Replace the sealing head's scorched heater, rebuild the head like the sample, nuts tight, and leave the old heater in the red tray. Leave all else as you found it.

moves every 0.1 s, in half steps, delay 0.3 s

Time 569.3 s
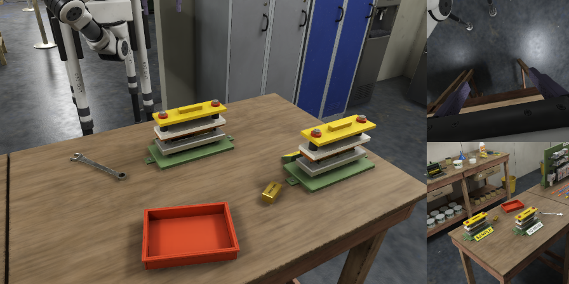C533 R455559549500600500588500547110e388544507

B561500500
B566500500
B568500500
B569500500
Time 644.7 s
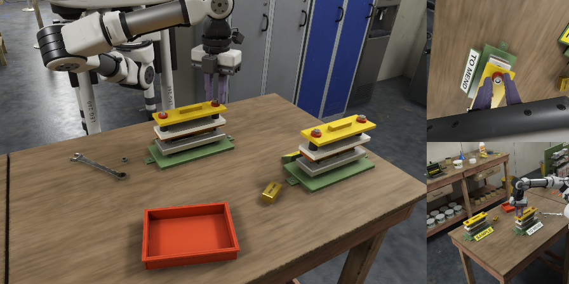C533 R501589436500600500584500446022e414554431

R500500500500616500500e501504498
R500500500501616498500e500506496
R500500500499616497500e501502498
R500500500498616499500e499498502
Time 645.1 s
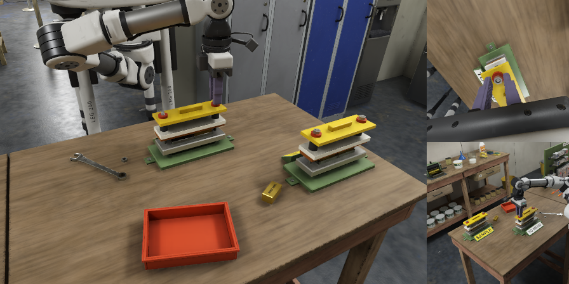C533 R501589436500600500517500401022e414554432

R500500500500616500500e501498503
R500500500501608498500e499492506
R500500500500570500500
R500500500500528500500
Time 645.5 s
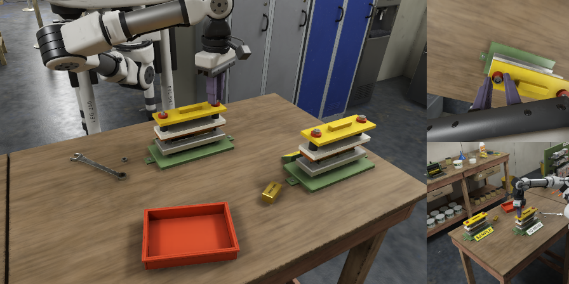C533 R501589436500600500438500421022e414554431

hold
hold
R500500500500498500487
hold
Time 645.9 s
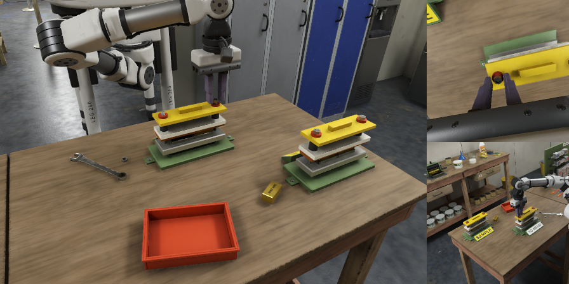C533 R501589436500600500411500454022e413552433

hold
hold
hold
hold
